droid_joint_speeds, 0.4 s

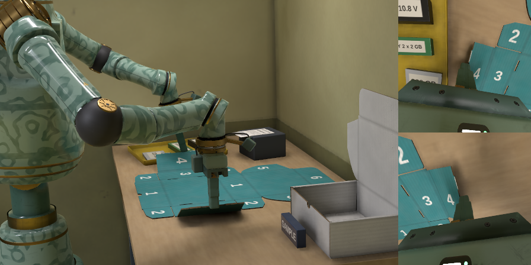R joints 38 47 -50 97 89 -108 71, 428 -304 902, 0 -1 -100, 0 -100 1, 0. L joints 53 48 -77 105 73 -88 86, 445 238 904, 24 3 -97, 0 -100 -3, 0. Torso joints 434. Base. Camera 160 -1712 1377, 17 96 -21, 98 -18 -5

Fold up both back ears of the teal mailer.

[0.00, 0.00, 0.00, -0.01, 0.00, 0.00, -0.01, 1.00, -0.02, 0.01, 0.02, -0.01, 0.00, 0.06, -0.06, 1.00, -0.001, 0.000, 0.000, 0.000]
